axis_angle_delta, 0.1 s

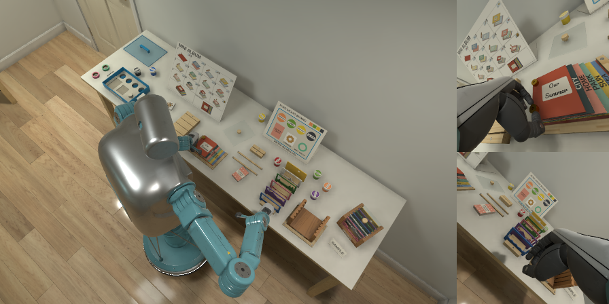R 328 -361 972, 0 0 -100, 95 30 0, 11, tips 15 33 125, 22 60 126, 4 60 125. L 305 199 829, 1 -1 -100, -75 -66 0, 10, tips 18 -29 106, 18 -64 108, 7 -44 74. Base. Camera -90 -664 2438, 28 40 -87, 82 -57 1

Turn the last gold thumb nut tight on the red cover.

right position: 0.0 0.0 0.0; gripper: 1.2; thumb: 0.0 -0.1 0.0; index: 0.0 0.0 0.0; middle: 0.0 0.0 0.0
left position: -0.1 -0.3 0.0; rotation: 0.01 0.04 1.00 17.0; gripper: 0.9; thumb: 0.0 -0.1 0.0; index: 0.0 0.0 0.0; middle: 0.0 0.0 0.0
